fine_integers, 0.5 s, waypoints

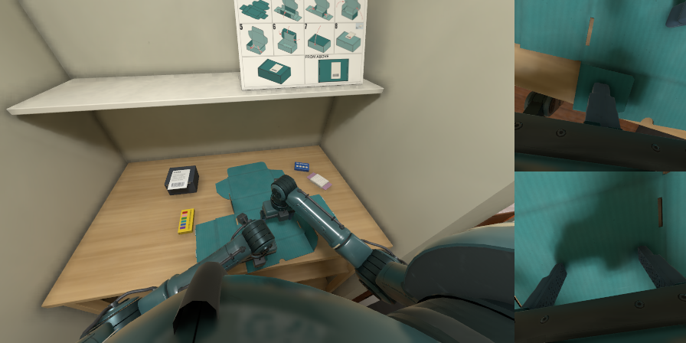R 440 -177 15, 8 0 -100, 5 -100 0, 100. L 328 -63 21, 18 1 -98, 5 -100 0, 0. Base. Head -14 43. Camera 107 -19 608, 71 -17 -68, -24 -97 0
43990,-17702,1543,-31364,-726,-1319,9978,32807,-6295,2134,-31184,-776,-2828,0,0,0,0,-2393,7512

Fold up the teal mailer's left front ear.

43873,-17758,277,-31387,-660,-1241,10039,32820,-4821,5405,-31185,-770,-2751,0,1,-2,1,-2391,7512
